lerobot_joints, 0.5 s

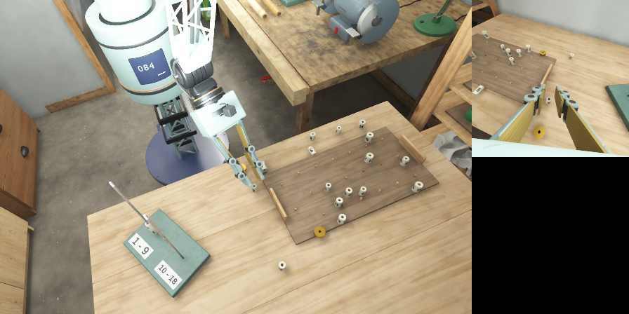R joints -15 61 143 0 -66 0, 674 169 84, 65 17 -74, 25 -97 0, 27. Torso joints 240. Camera 1100 46 805, -57 12 -81, 36 93 -12
{"j1.pos": -14.7, "j2.pos": 60.9, "j3.pos": 143.0, "j4.pos": 0.0, "j5.pos": -65.8, "j6.pos": 0.2, "grip.pos": 15, "t1.pos": 239.8}

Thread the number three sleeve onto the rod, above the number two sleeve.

{"j1.pos": -14.6, "j2.pos": 64.6, "j3.pos": 141.4, "j4.pos": 0.0, "j5.pos": -67.9, "j6.pos": 0.2, "grip.pos": 15, "t1.pos": 239.7}
